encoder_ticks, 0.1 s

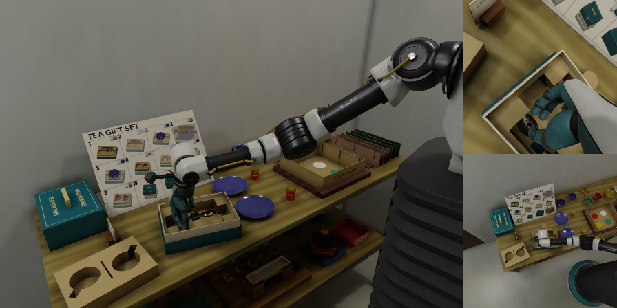R joints 26 44 48 30 -79 75, 391 -630 56, 12 45 -88, -16 -87 -47, 16, tips 15 31 125, 24 63 126, 6 63 125, -10 41 63, -22 39 56. Torso joints 437. Base. Camera 827 53 673, -62 -66 -43, -72 70 -3
2345,2544,2593,2388,1145,2903,16,15,31,125,24,63,126,6,63,125,-10,41,63,-22,39,56,437,0,0,2048

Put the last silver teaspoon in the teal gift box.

2344,2545,2597,2390,1140,2905,17,15,31,125,24,63,126,6,64,125,-10,41,65,-22,39,58,437,0,0,2048
